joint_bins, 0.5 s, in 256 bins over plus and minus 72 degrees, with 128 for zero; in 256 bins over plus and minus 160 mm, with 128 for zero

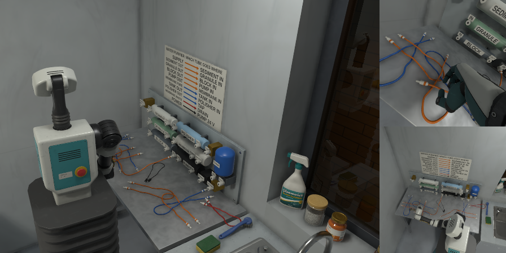R joints 25 2 76 -32 -81 78, 554 -336 872, 19 5 -98, 26 -97 0, 9, tips 18 30 106, 18 64 108, 7 44 74, -10 40 66, -21 39 59. Torso joints 397. Base. Camera -1266 177 1970, 77 -46 -44, -49 -87 5

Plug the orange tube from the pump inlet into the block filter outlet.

128 129 124 131 136 129 14 128 131 127 128 125 127 128 128 127 128 128 128 128 128 127 128 128 128 128
